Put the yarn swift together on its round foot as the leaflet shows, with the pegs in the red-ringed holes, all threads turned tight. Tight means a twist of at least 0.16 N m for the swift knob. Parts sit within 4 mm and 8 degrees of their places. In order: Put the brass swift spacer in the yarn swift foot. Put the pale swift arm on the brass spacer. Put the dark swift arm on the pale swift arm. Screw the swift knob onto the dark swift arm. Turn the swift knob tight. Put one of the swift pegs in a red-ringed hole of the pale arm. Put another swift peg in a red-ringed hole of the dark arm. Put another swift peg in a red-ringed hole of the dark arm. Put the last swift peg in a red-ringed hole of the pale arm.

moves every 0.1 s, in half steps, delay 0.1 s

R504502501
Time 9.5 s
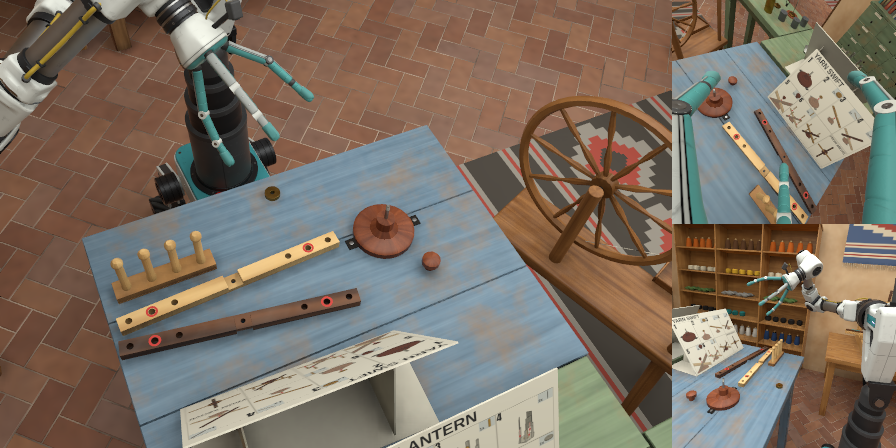C556 R483700423564559451439500420175t500404700i583548700m417548700e371703428

R504502499 B500504500
B499513500
B498526500
B497539500
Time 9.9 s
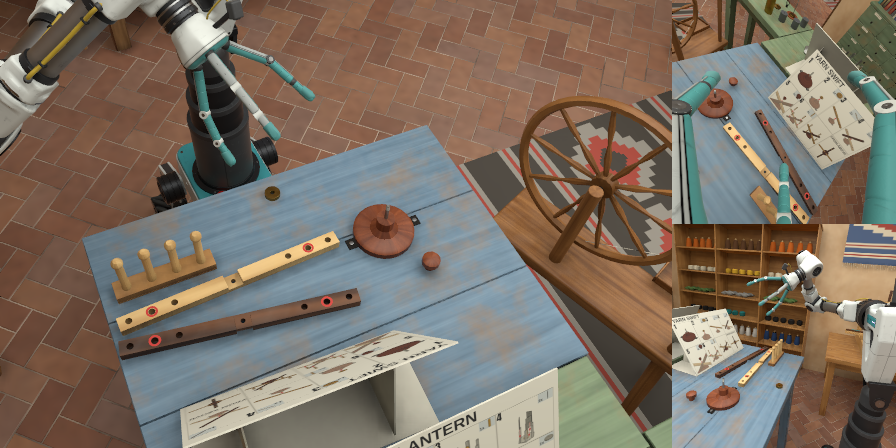C556 R484700424564559451439500420175t500404700i583548700m417548700e373703429

B496551500
B495559500
B495563501
B495565501
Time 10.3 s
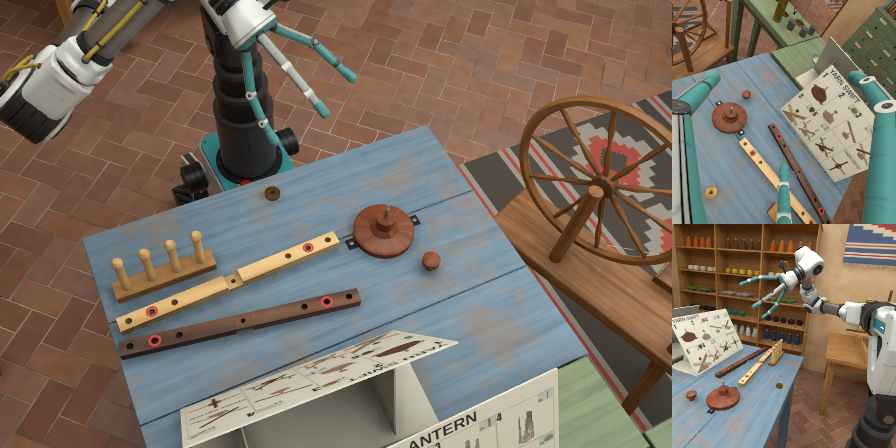C556 R504700437564559451440500420175t500404700i583548700m417548700e392703438

B495564500
B495561500
B496554500
B497546501
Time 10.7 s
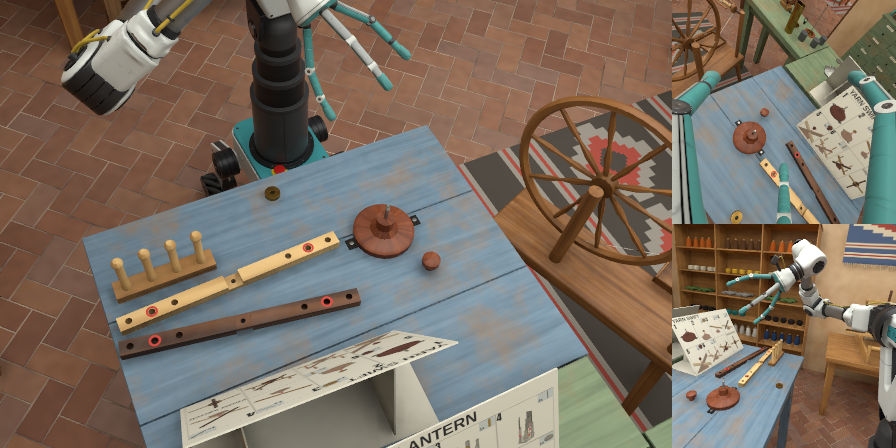C556 R527699452564559451439499420175t500404700i583548700m417548700e413703453

B497537503
B498523500
B500509499
hold
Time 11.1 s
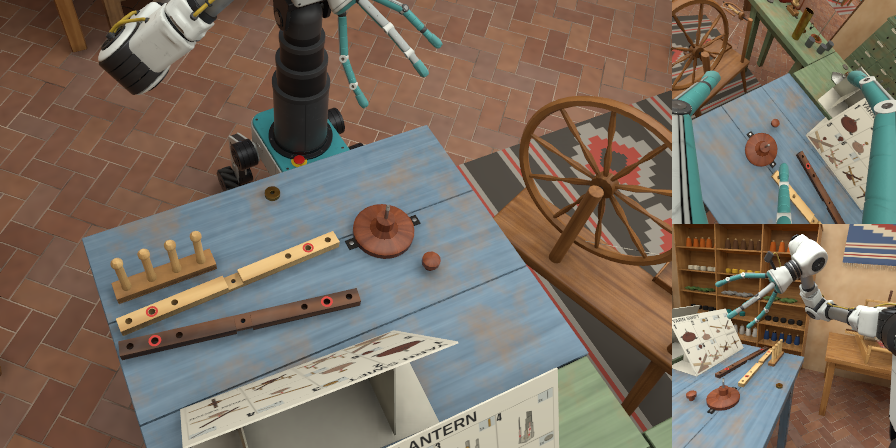C556 R540699459564560451440499420175t500404700i583548700m417548700e423705463

hold
hold
hold
hold
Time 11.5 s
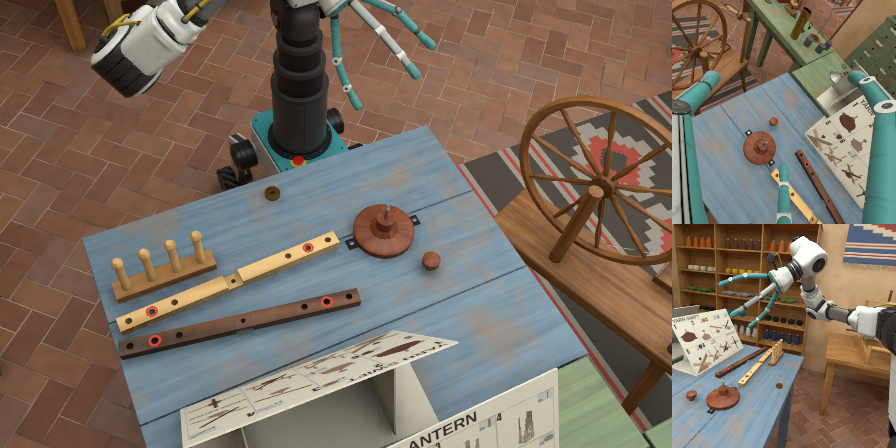C556 R536700457564559451440500420175t500404700i583548700m417548700e422705463

hold
hold
hold
hold
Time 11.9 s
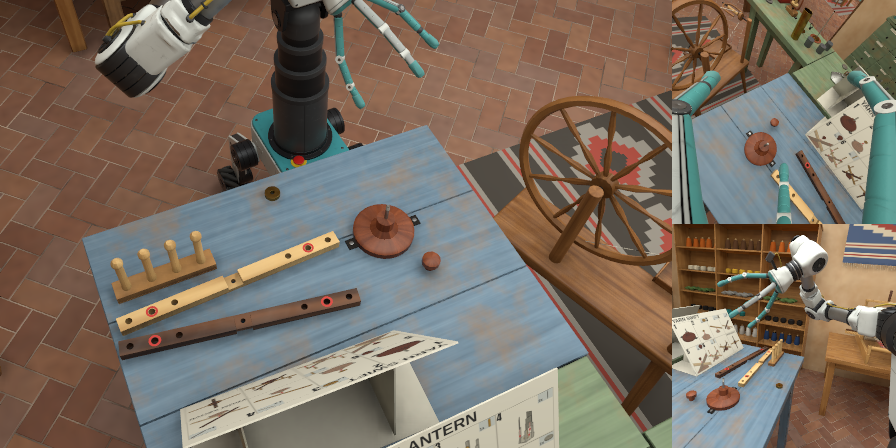C556 R538700458564559451440500420175t500404700i583548700m417548700e424705463

R497510499502502499500t500503500i498499500m502499500
R491520499506504500500t500508500i493496500m507496500
R479534501515510499500t500512500i490494500m510494500
R468546500521514499500t500511500i490495500m510495500
R460560501528520497500t500511500i491495500m509495500
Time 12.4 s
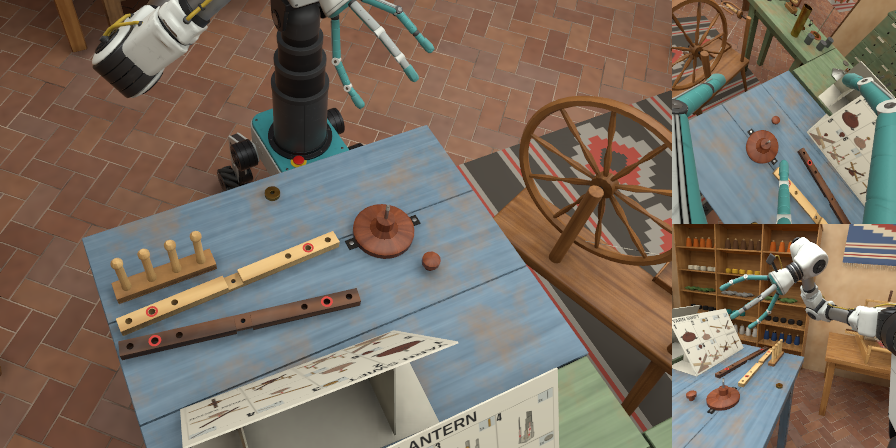C556 R536702458563561452438502422162t500413700i576544700m424544700e422706463

R454566501535524497500t500511500i491495500m509495500
R452570501537528496500t500511500i491494500m509494500
R454568501537530498500t500511500i491494500m509494500
R456566500537532498500t500511500i490494500m509494500
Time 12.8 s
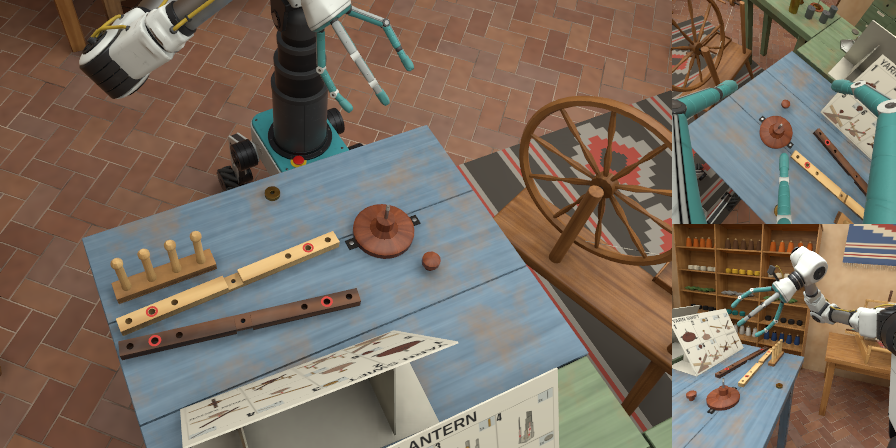C556 R528712459559568456429517432133t500428700i563537700m437537700e415710467

R458562499538532500500t500511500i490495500m510495500
R460560499536532501500t500511500i490495500m510495500
R460558499536534501500t500511500i490494500m510495500
R462558500534534501500t500511500i490494500m510494500
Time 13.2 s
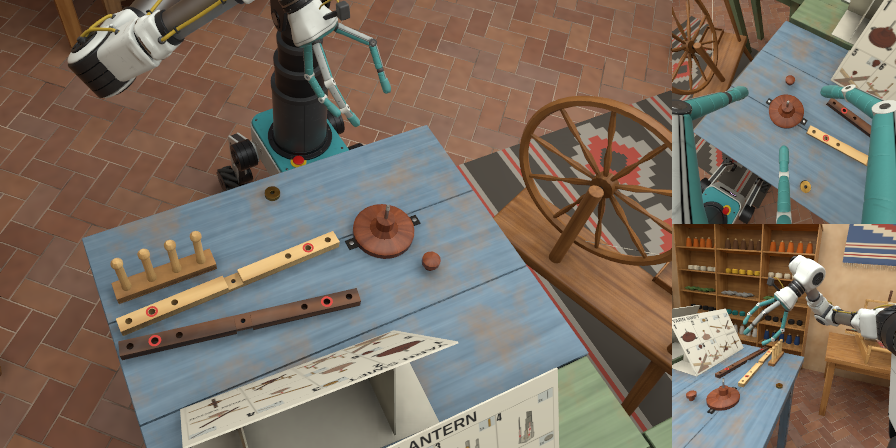C556 R520723459552576461418531451104t500443700i551530700m449529700e409713470

R464556499534536501500t500512500i490494500m510494500
R464554499532536502500t500512500i490494500m510494500
R466554499532538502500t500512500i490494500m510494500
R466554499531538504500t500512500i489494500m511494500
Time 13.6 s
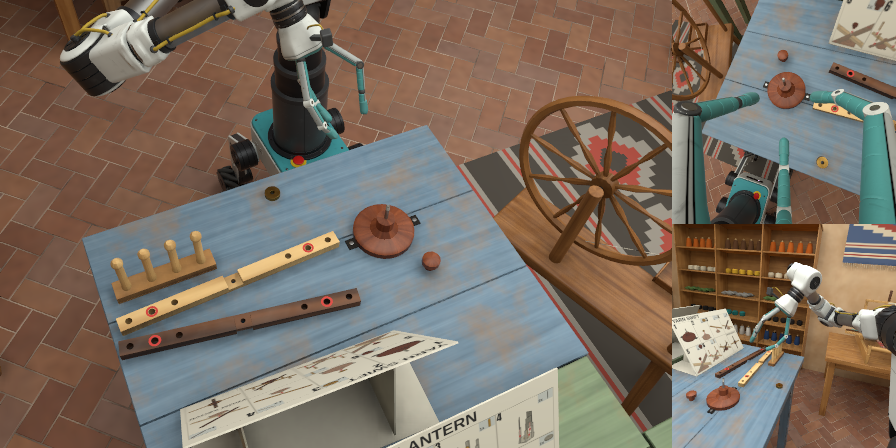C556 R512733460545583467411538475073t500459700i538522700m462522700e404715473

R466556499529538505500t500506500i490494500m510494500
R466556501529538505500t500505500i495497500m505497500
R466556499527540506500t500503499i497498499m503498499
R466554499527540506500t500509498i492495498m508495498
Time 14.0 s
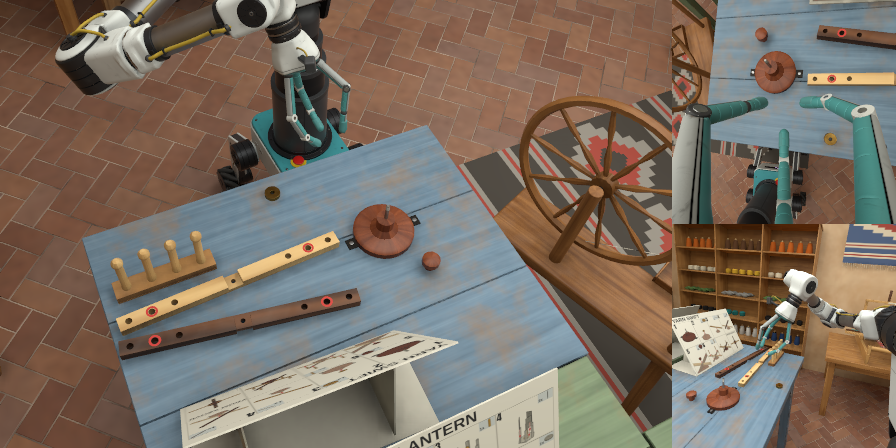C556 R506742460536589473408538502048t500470700i526515700m474515700e401716475

R466554499525542506500t500501500i499500500m501499500
R468556498526542508500t500498501
R466558499524542509500
R466560499524542509500
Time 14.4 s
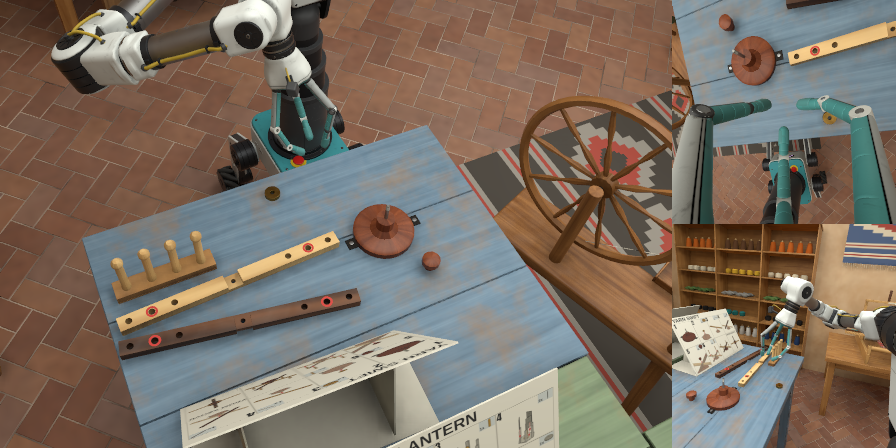C556 R500750461529593478410534526039t500474699i522513699m477513699e399718477

R466560499522542510500
R464560499520542510500
R464564499519542513500
R464568499519544513500
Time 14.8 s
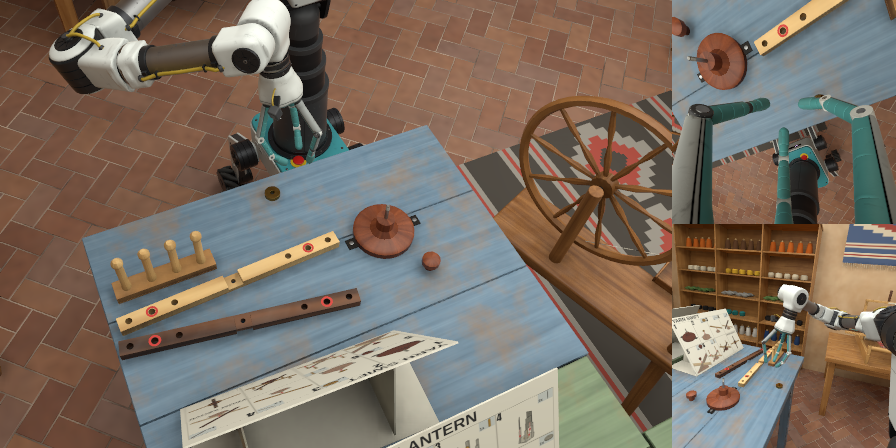C556 R492761461519597486419523554044t500472700i524514700m476514700e397719479

R463570497519544513500
R461574498517544513500
R461578498515542514500
R466578501513538515500
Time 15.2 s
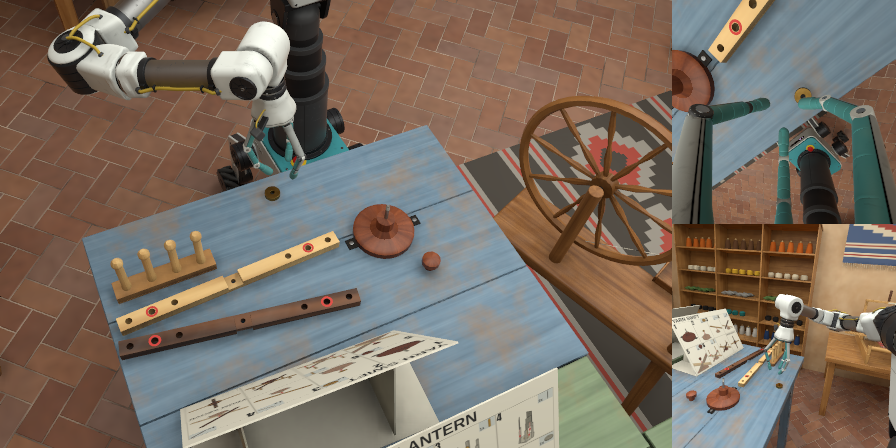C556 R485772462509599493434511574044t500472700i524514700m476514700e395722481

R472574499510534511500
R483560499508524510500
R491544499504516507500
R497526499
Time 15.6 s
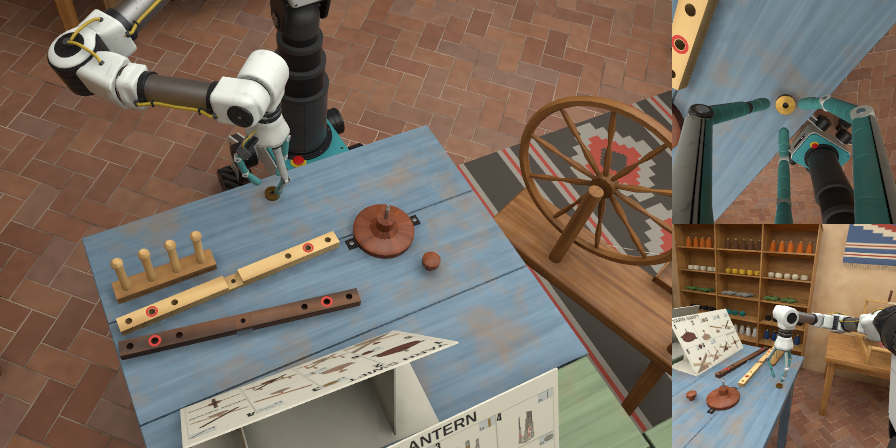C556 R479784462502600499450501586044t500472700i524514700m476514700e394724482

R502514499501504502500
R502506499
hold
hold
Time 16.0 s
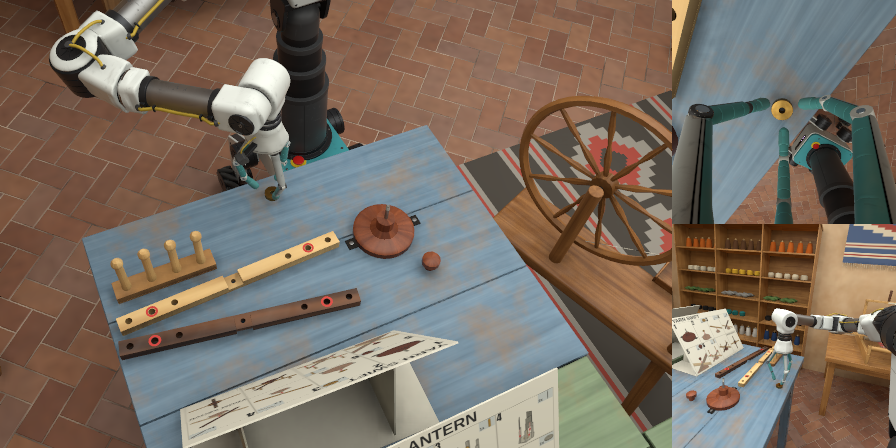C556 R478787462500600500453500588044t500472700i524514700m476514700e394725482

hold
hold
R506504498
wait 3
R504502499
hold
hold
R505508503
R508516504
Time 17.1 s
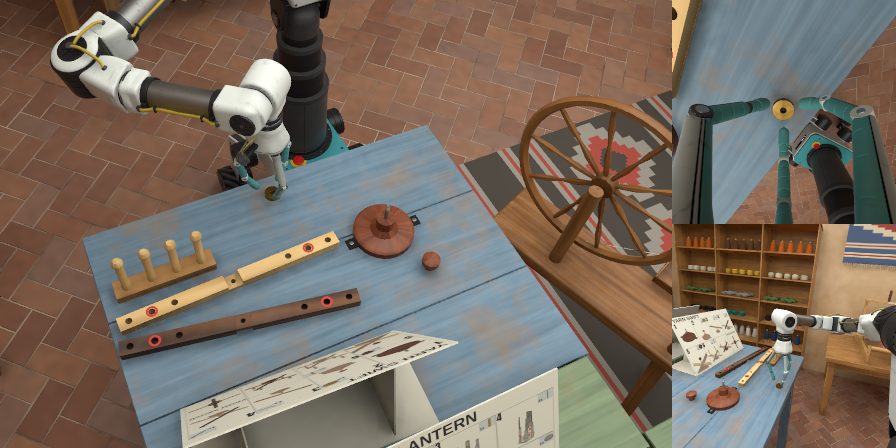C556 R478787462500600500453500588044t500472700i524514700m476514700e395726482

R508528506
R510536505
R507536502
R504530501
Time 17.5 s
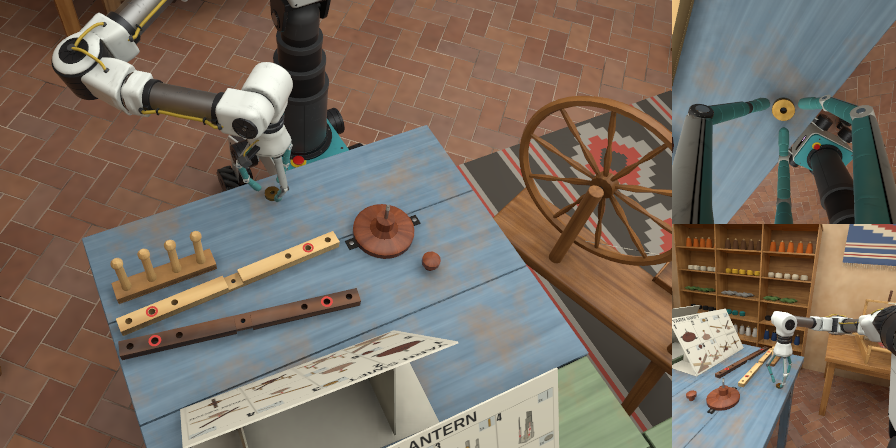C556 R479790463500600500453500588044t500472700i524514700m476514700e395727482

hold
hold
R504506499
Rt500506500i495497500m505497500
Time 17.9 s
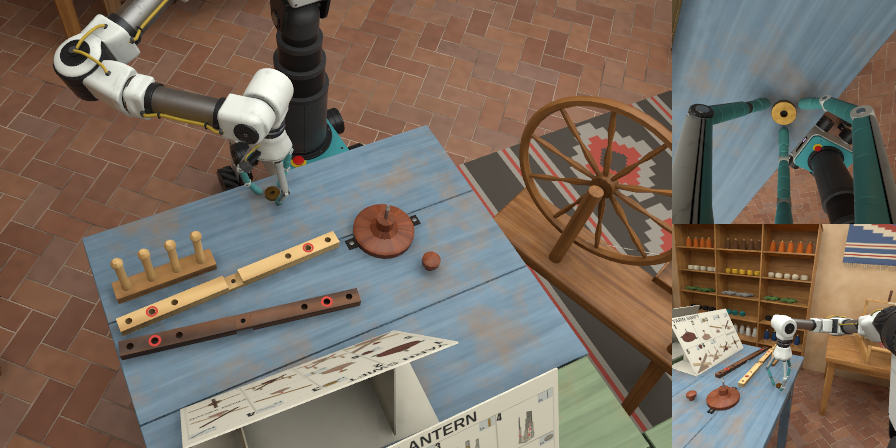C556 R479794463500600500453500588044t500472700i524514699m476514699e395728483

Rt500512500i490494500m510495500
Rt500505499i494496499m506497499
Rt500510497i487492496m512493496
Rt500515494i480488492m518489492
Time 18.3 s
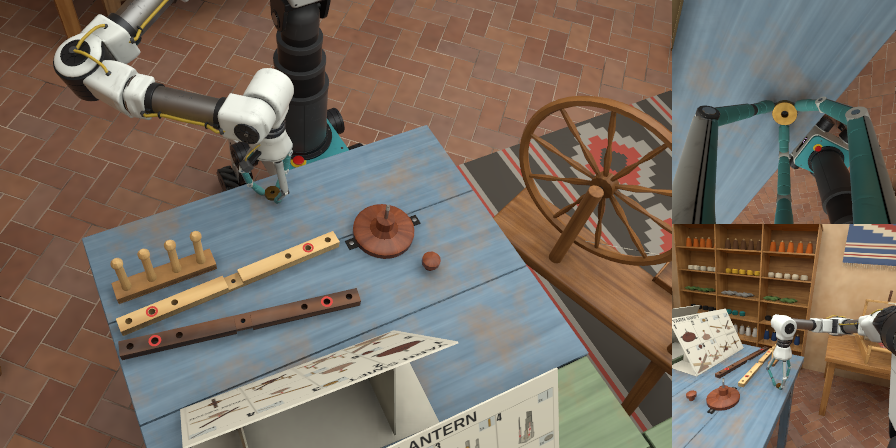C556 R480794463500600500453500588031t500478699i519512699m482511699e395728483

Ri480488492
R504498499m517490494
R504490499i481488493
R511472496
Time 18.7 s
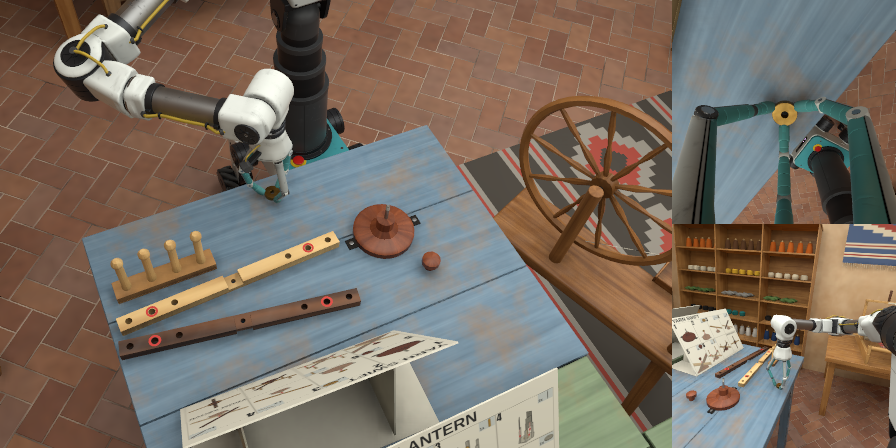C556 R480794463500600500453500588028t500480698i518511698m483510698e395728483

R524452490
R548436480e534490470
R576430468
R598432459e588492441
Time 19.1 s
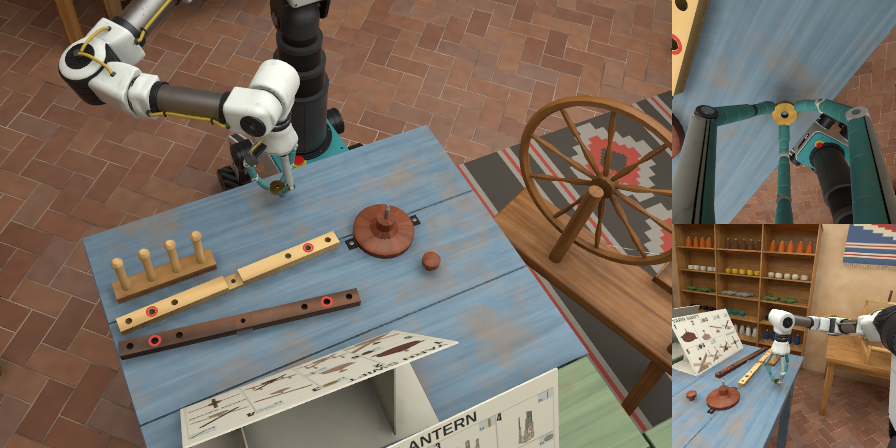C556 R484786461500600500453500588028t500480698i518511699m483510698e398728480

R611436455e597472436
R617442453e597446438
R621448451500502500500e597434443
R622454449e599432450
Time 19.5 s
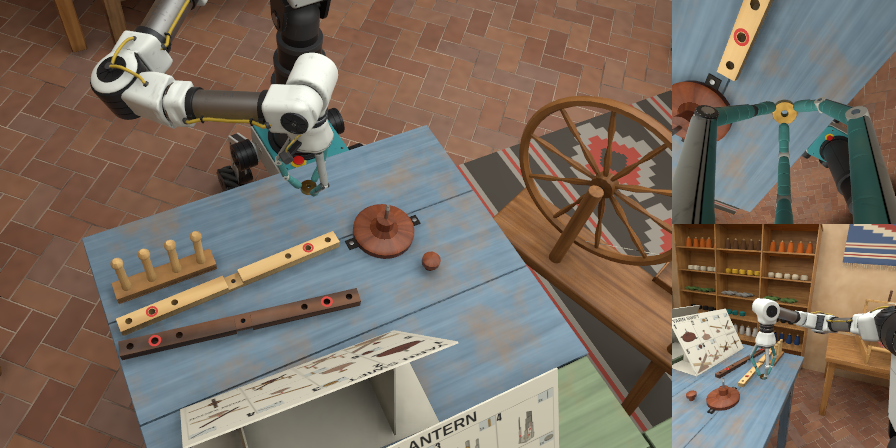C556 R502775454500600501453499588006t500489695i507504695m492504695e416725469

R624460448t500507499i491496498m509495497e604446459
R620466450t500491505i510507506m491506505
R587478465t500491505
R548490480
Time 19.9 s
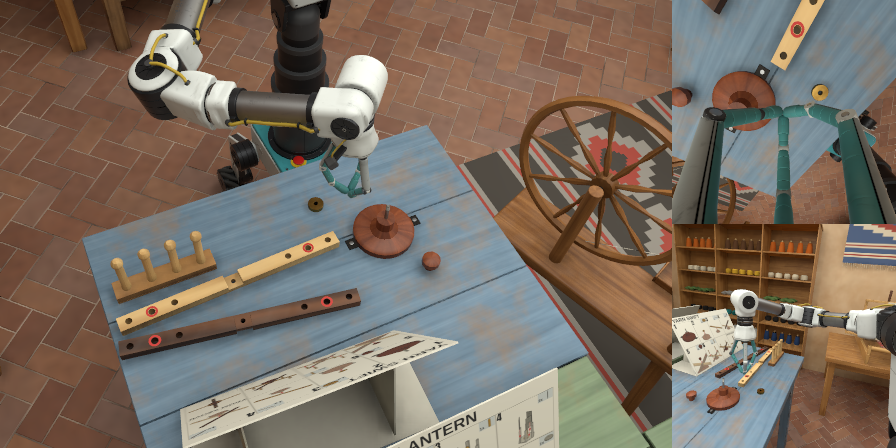C556 R521768446500600501454499589008t500488698i508505697m491504697e436716461

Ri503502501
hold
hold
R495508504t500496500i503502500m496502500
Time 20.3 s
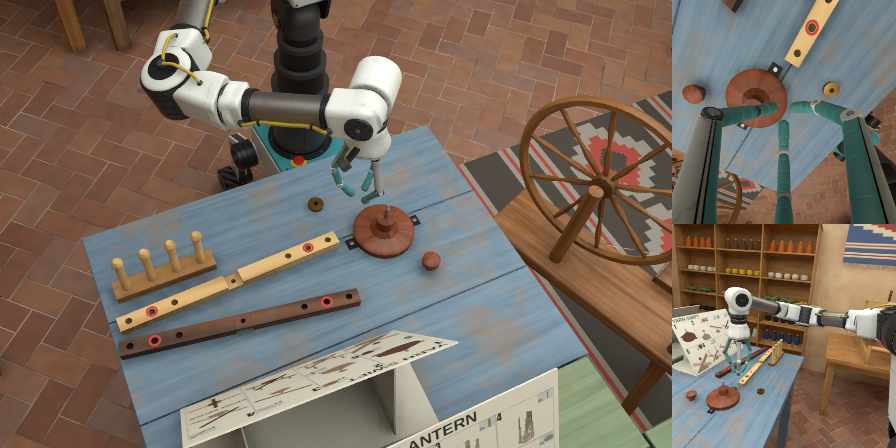C556 R525767444500600501454500589020t500484700i514508699m486508699e441715460

R486516509t500491500i508505500m492505500
R466530520t500489500i510506500m490506500
R451544529i507504500
R431560540
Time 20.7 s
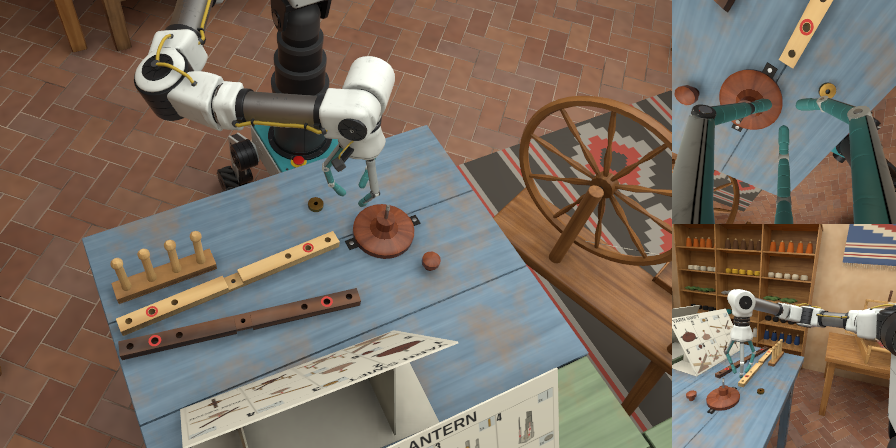C556 R521769446500600500454500589041t500473700i523513699m477513699e438715460

R418570546
R420574545
R431568540
R453556528
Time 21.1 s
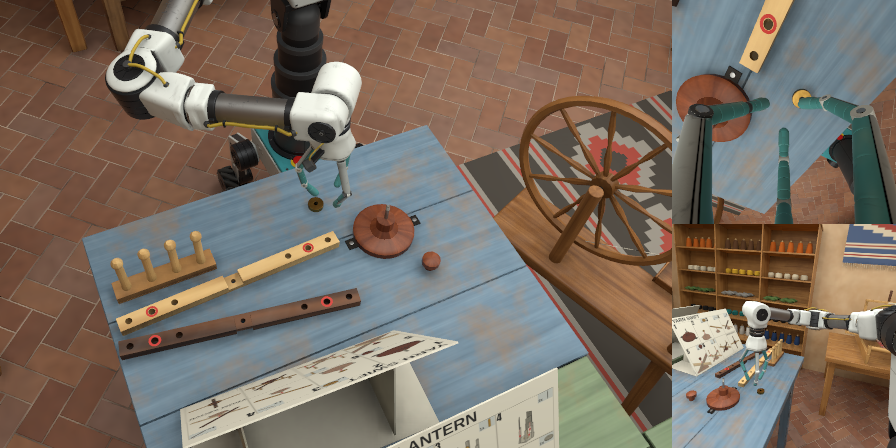C556 R508780453500600500454500589044t500471700i524514699m475514699e424720464

R472542518
hold
hold
R502506499
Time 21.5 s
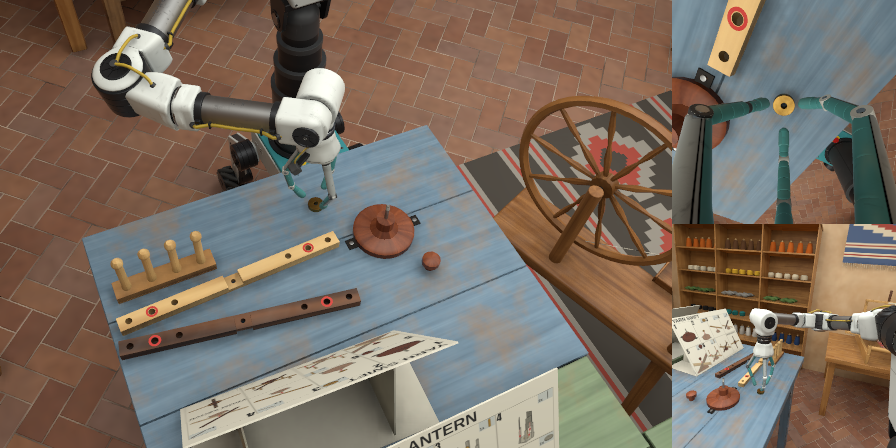C556 R503786457500600500454500589044t500471700i524514699m475514699e417722468

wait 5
R501502497
hold
hold
R503510497
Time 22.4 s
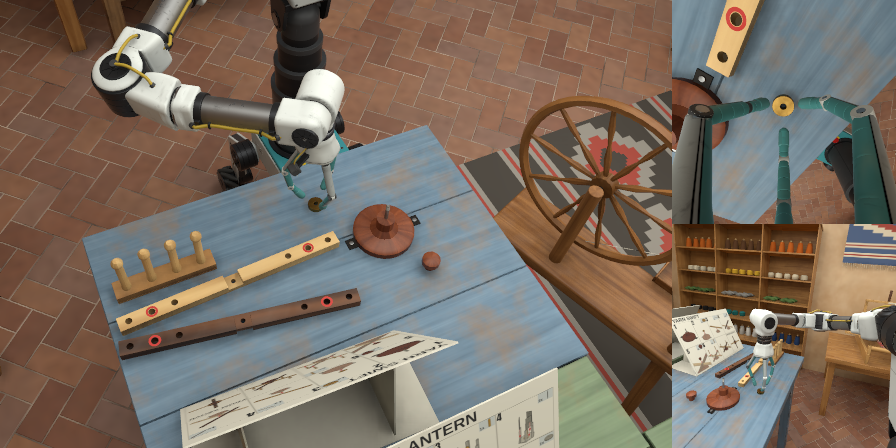C556 R503787457500600500454500589044t500471700i524514699m475514699e417722468

R503518497498500501500
R503530497
R503538497
R502536499
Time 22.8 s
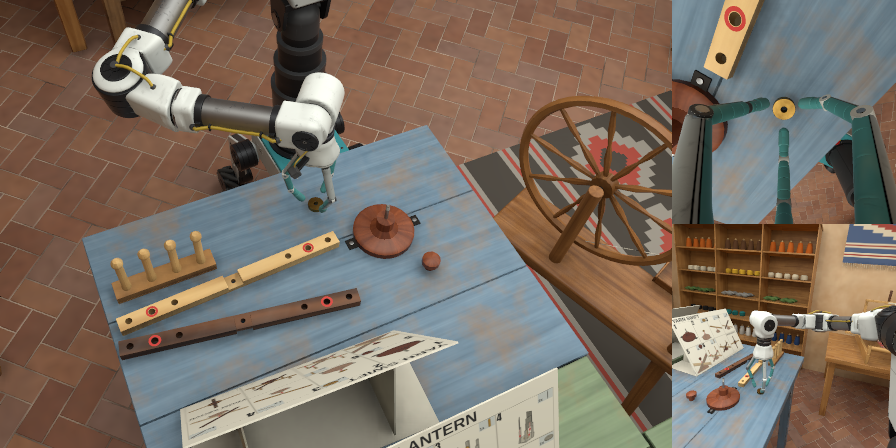C556 R503789456500600500454500589044t500471700i524514699m475514699e417723468

R502532499
hold
hold
hold
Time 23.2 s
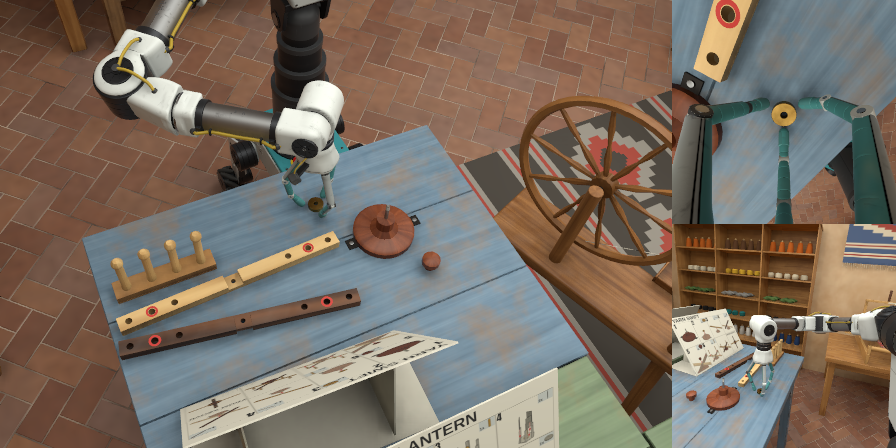C556 R503794456500600499454500589044t500472700i524514699m475514699e417725469

Rt500506500i495497500m504498500
Rt500512500i491494500m509495500
Ri490494500m510495500
Rt500506498i493496498m507496498
Rt500510496i486492495m514492495
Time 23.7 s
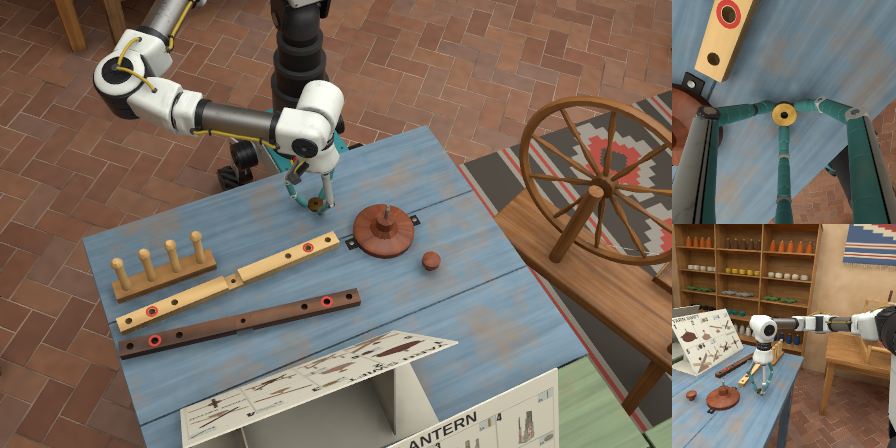C556 R503794456500600499454501589031t500479700i519511700m480512699e417725468

Rt500515494i480489492m520488492
R502502499
R502492499
R506476498
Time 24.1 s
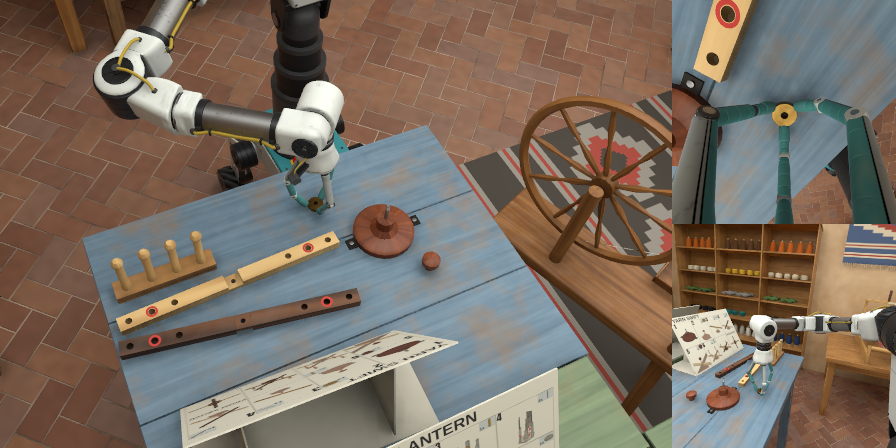C556 R503794456500600499454500589028t500481699i518510699m482511699e417725469

R509454497
R520432491
R536416482
R556410471
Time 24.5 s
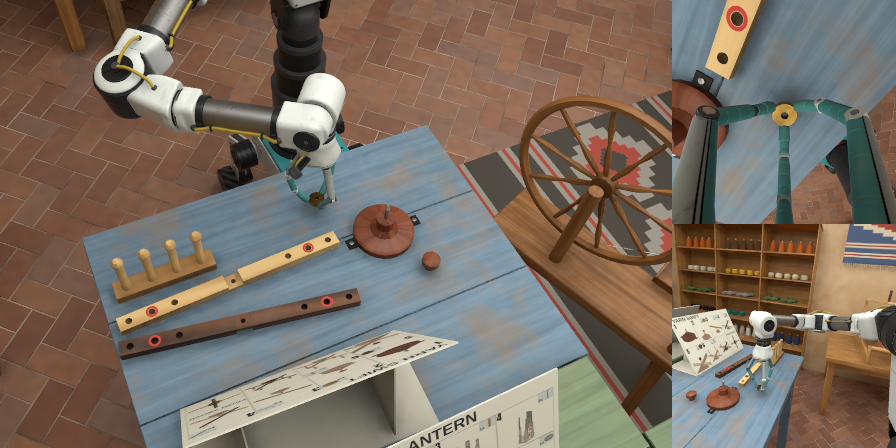C556 R504787456500600499454501589028t500481698i518510699m482511699e418723468

R574416463
R589426458
R598438453
R601452450e593458475
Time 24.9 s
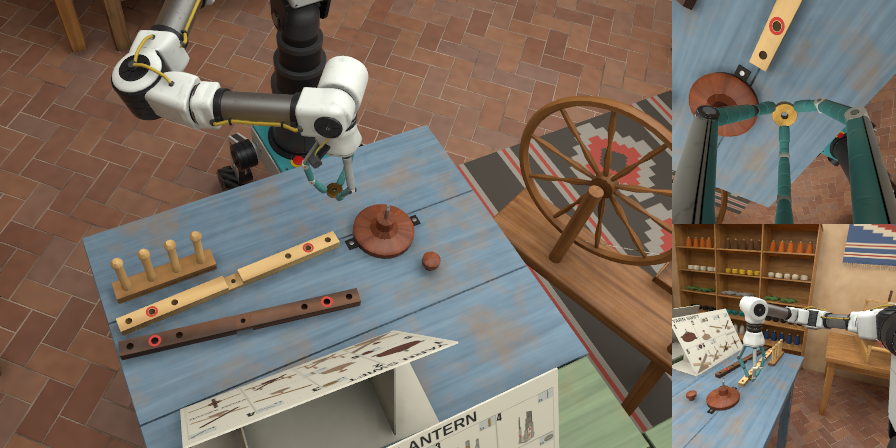C556 R514773450500600500454500589028t500481698i518510699m482511699e430718463

R603466449500502500500e588448479
R594478452e578454487
R580492461
R558504470
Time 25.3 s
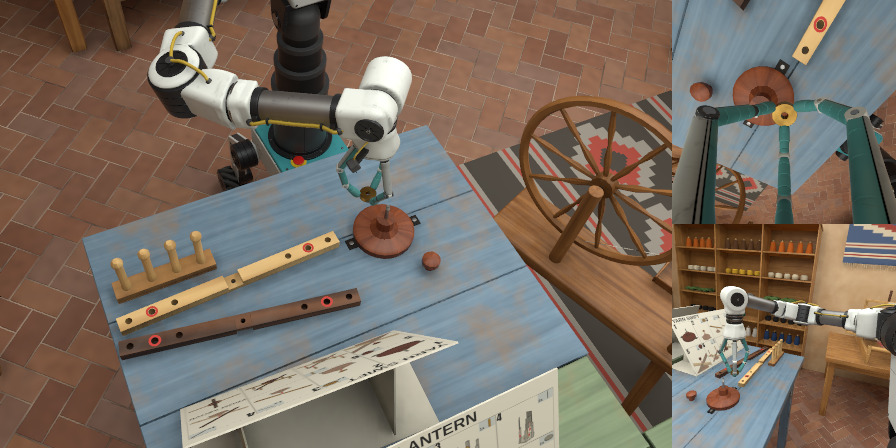C556 R530766442500600500454499589028t500481698i518510699m482511699e447711459

R534514482
R518516490
hold
hold
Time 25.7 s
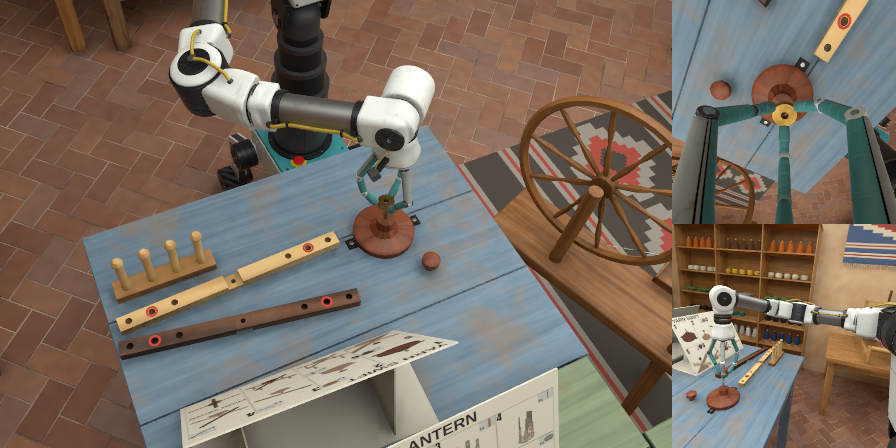C556 R538767439500600500455500589028t500481698i518510699m482511699e454710458

hold
hold
R508504504
R511508507
R511514507
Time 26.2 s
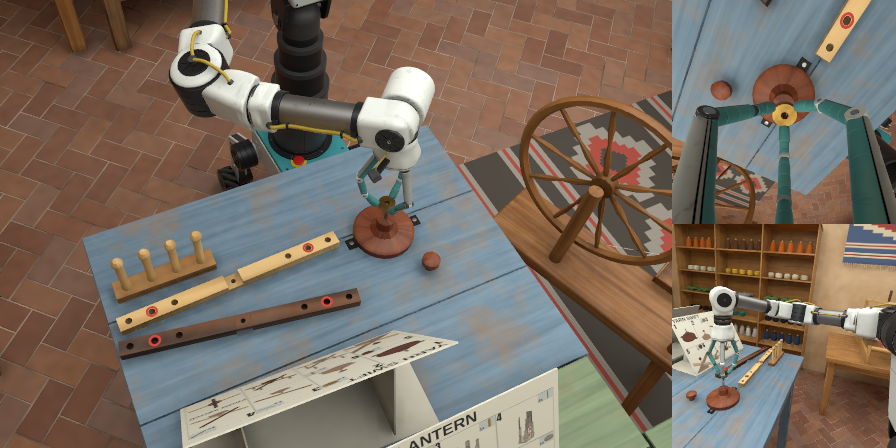C556 R538767439500600500455500589028t500481698i518510699m482511699e454711458

R508520506
R505530503
R504538501t500512496i480490492m519488492
R504548499
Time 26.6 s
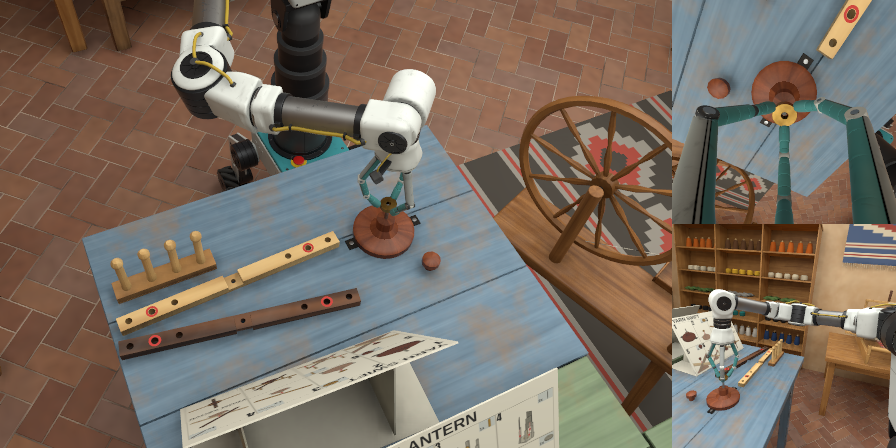C556 R539770440500600500454500589028t500481698i518510699m482511699e455712459

R504552499
R502546499
R502538499
hold
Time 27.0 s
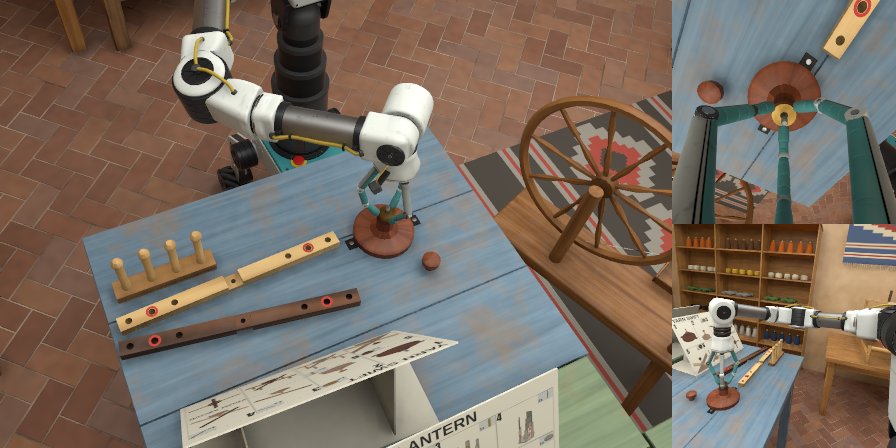C556 R539778440500600500455500589028t500480698i517510699m481510699e454715459

hold
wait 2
Rt500507498i490495497m510494497
Rt500499500i500500501m500500501
Ri501500500m499500500
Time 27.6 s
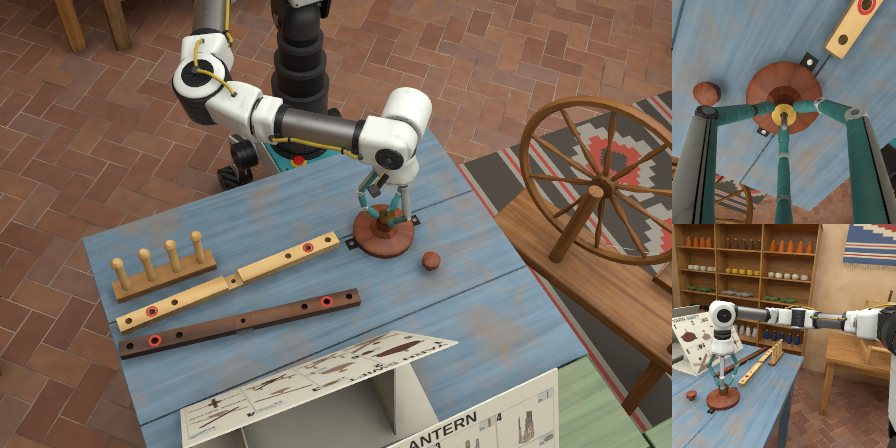C556 R539780440500600500454500589028t500480699i517510699m481510699e454717459

Rt500499500i501501500m499501500
Rt500498500i501501499m499501499
R504504499
hold
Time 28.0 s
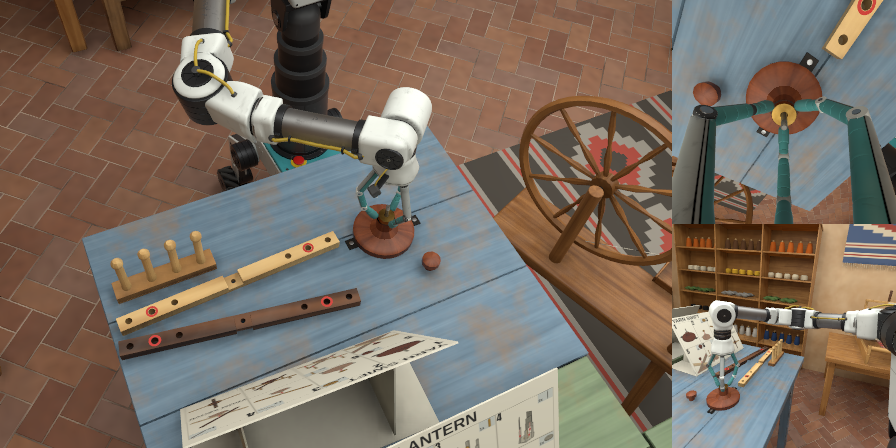C556 R539780440500600500454500589033t500478699i519512699m479512699e454717459

Rt500499500i501501500
R502500499t500494501i506503501m495503501
R501490497t500488501i511506501m490506501
R501472497
R504452499
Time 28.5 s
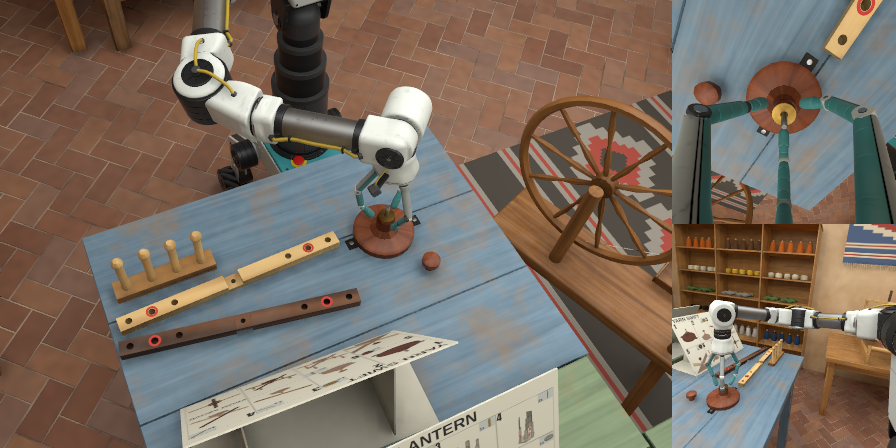C556 R539779440500600500454500589052t500467700i528516699m472516700e454716459

R499438498
R492434494t500499500
R470438487
R445444474
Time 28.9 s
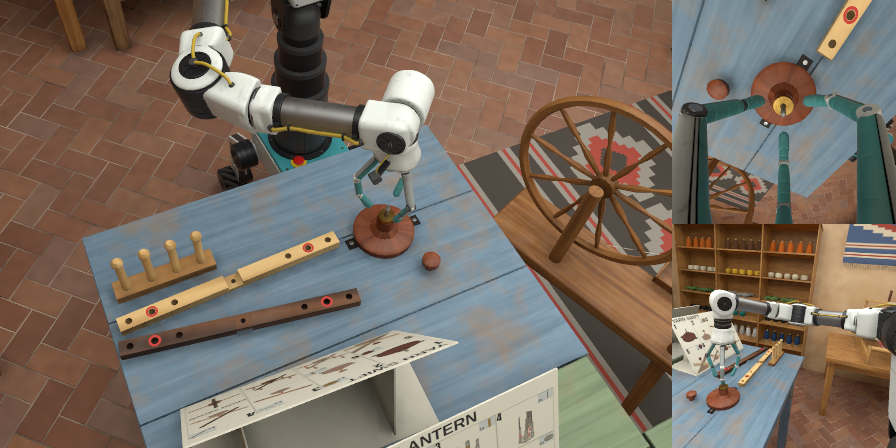C556 R538769439500600500454500589059t500464700i531518699m469518700e454712459

R418454464
R399464456
R385478452
R380486449
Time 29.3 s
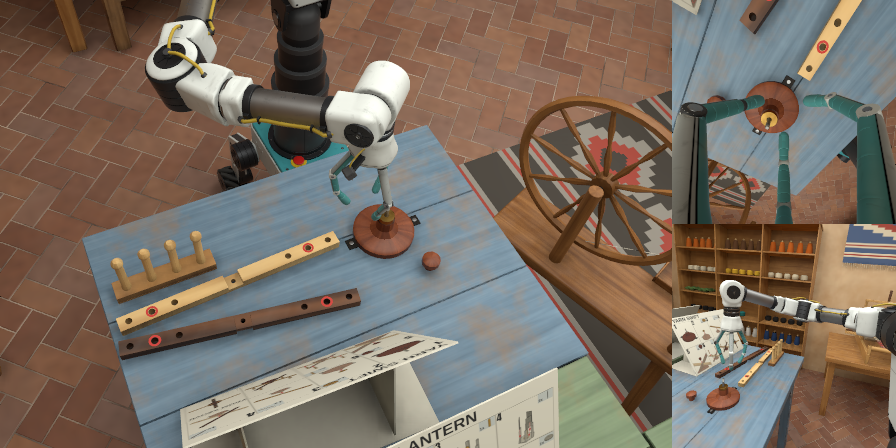C556 R524761434500600500455500589059t500464700i531518699m469518700e444708459

R379492447
R380498449
R380506449
R380510449
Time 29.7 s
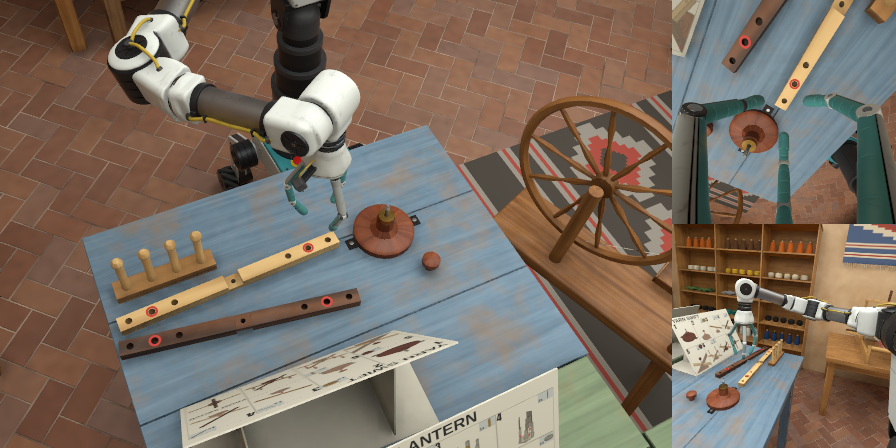C556 R504759425500600500454500589059t500464700i531518699m469518700e429707461

R379516447
R379518447
R380526449
R382532451
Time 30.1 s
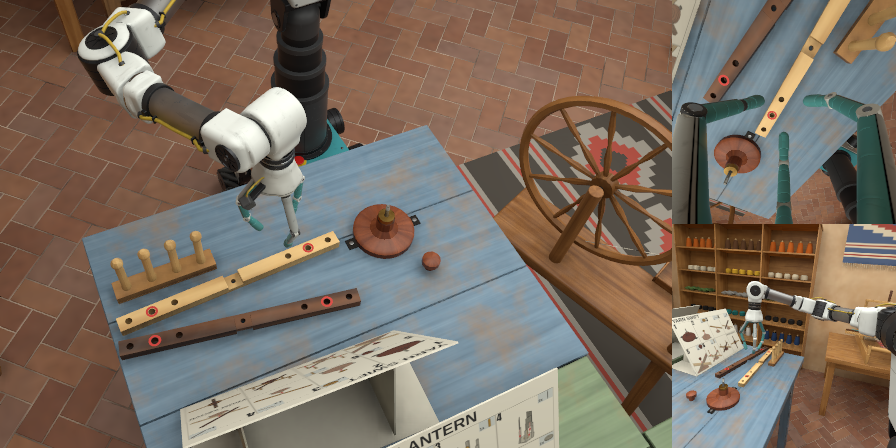C556 R483761417500600500454500589059t500464700i531518699m469518700e415707466

R390544454
R404554458
R426564468
R455570479
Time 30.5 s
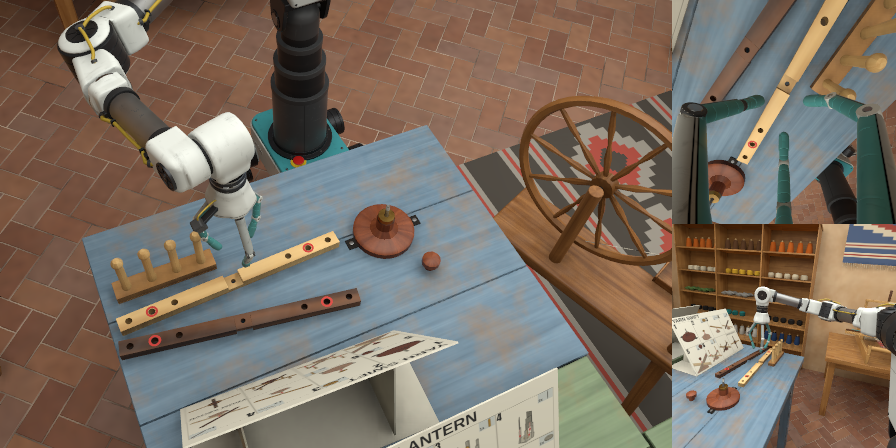C556 R465768410500600500454500589059t500464700i531518699m469518700e406708471

R479574488
R494578496
R499570498
R502556499
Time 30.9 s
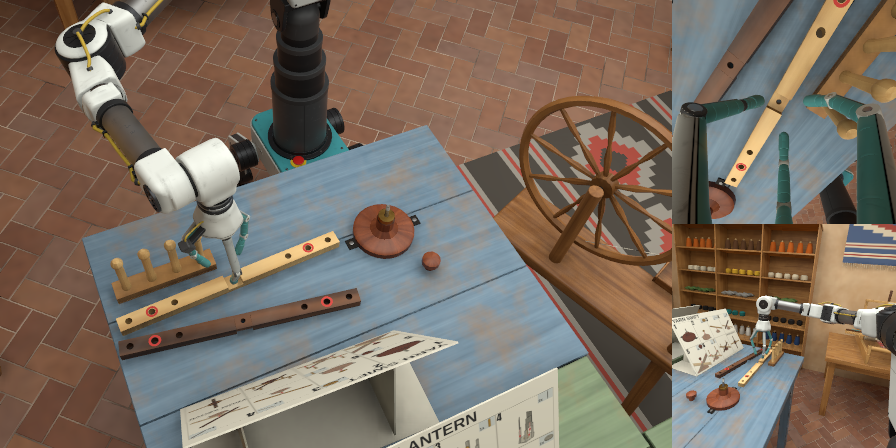C556 R460780408500600500454500589059t500464700i531518699m469518700e403712473

R502538499
hold
hold
hold
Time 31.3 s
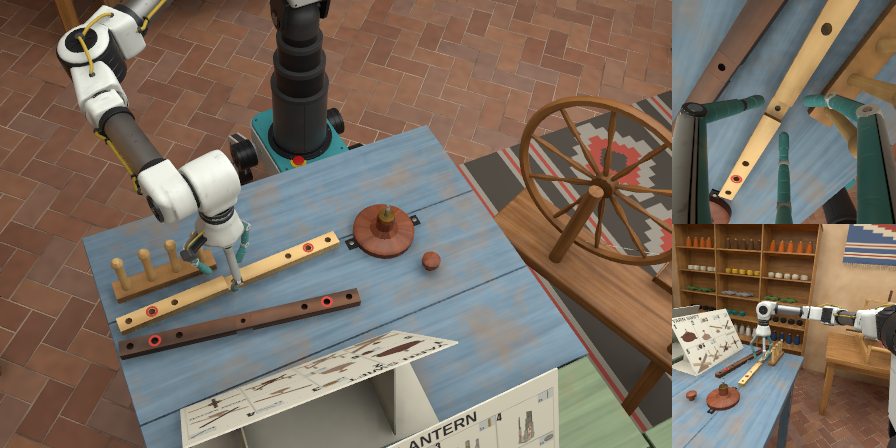C556 R460786408500600500454500589059t500464700i531518699m469518700e403714474

hold
R507508502
R512516504
R515528506
R512536504
